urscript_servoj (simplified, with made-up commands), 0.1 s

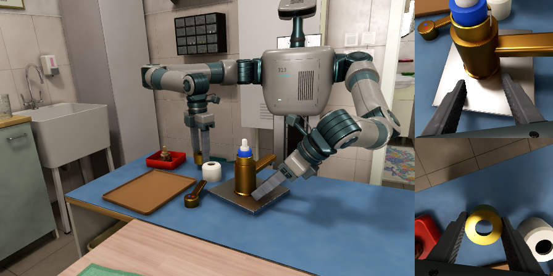R joints 94 54 -95 112 -88 88 -83, 554 -297 40, 0 0 -100, 62 79 0, 52. L joints 67 5 -40 52 -98 93 -69, 730 -54 32, -17 -66 -73, -97 25 0, 57. Torso joints 600. Base. Camera 1423 53 400, -90 -33 -30, -33 94 -6
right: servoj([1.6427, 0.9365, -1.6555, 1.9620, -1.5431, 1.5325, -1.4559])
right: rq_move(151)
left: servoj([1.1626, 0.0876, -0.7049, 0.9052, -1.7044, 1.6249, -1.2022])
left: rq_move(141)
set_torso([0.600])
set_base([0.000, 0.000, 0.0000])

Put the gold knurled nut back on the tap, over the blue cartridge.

right: servoj([1.7189, 0.8614, -1.6243, 1.8860, -1.4609, 1.5995, -1.6544])
right: rq_move(170)
left: servoj([1.1525, 0.0830, -0.7163, 0.8989, -1.7214, 1.6116, -1.2123])
left: rq_move(140)
set_torso([0.597])
set_base([0.000, 0.000, 0.0001])
